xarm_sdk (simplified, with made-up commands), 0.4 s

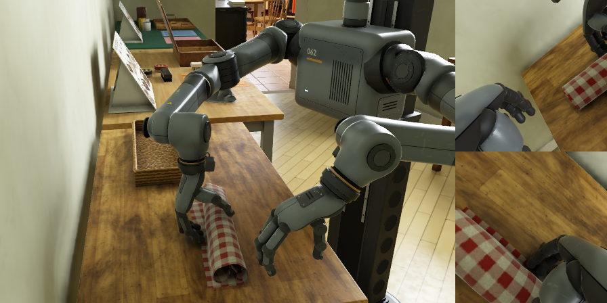R 567 119 43, -60 23 -77, 71 -29 -64, 68, tips 17 4 124, 27 89 125, 6 89 124, -16 89 121. L 570 376 122, 1 0 -100, -92 39 -1, 74, tips 17 -1 124, 28 -92 125, 6 -92 125, -17 -92 121. Base. Camera 1006 827 578, -51 -76 -40, -83 55 1
right.set_servo_cartesian([567.0, 119.3, 42.8, -140.4, 0.8, 68.2])
right.set_gripper_position(606)
right.move_thumb(16.9, 4.2, 123.6)
right.move_index(27.5, 89.3, 124.6)
right.move_middle(5.6, 89.0, 124.4)
right.move_ring(-16.4, 89.2, 120.8)
left.set_servo_cartesian([570.3, 376.1, 121.6, -179.6, 0.0, -113.0])
left.set_gripper_position(657)
left.move_thumb(17.0, -1.2, 123.7)
left.move_index(27.7, -91.7, 125.1)
left.move_middle(5.6, -92.0, 124.6)
left.move_ring(-16.6, -91.6, 121.1)
base.move(0.0, 0.0, 0.0)

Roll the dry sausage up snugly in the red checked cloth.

right.set_servo_cartesian([568.3, 119.1, 57.4, -155.9, 0.5, 68.0])
right.set_gripper_position(605)
right.move_thumb(16.8, 4.5, 123.6)
right.move_index(27.2, 89.3, 124.6)
right.move_middle(5.6, 88.9, 124.4)
right.move_ring(-16.6, 89.3, 120.7)
left.set_servo_cartesian([570.1, 376.0, 121.5, -179.6, 0.0, -113.0])
left.move_thumb(17.1, -1.3, 123.8)
left.move_index(27.5, -91.9, 125.1)
left.move_middle(5.6, -92.2, 124.7)
left.move_ring(-16.4, -91.8, 121.1)
